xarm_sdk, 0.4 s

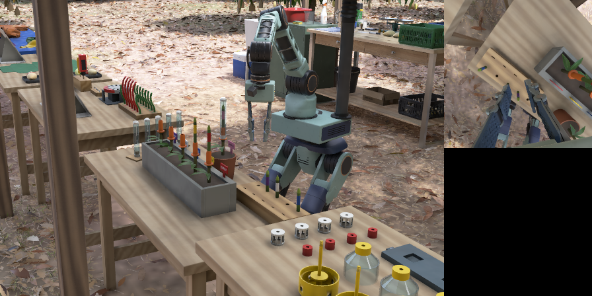R 541 244 1003, 0 -1 -100, 65 -76 0, 32. Camera 1863 1502 1550, -64 -70 -31, -74 67 1
arm.set_servo_cartesian([541.2, 244.2, 1002.9, 179.9, 0.4, 40.4])
arm.set_gripper_position(198)

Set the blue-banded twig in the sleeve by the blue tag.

arm.set_servo_cartesian([508.9, 314.6, 948.8, 180.0, 0.3, 57.2])
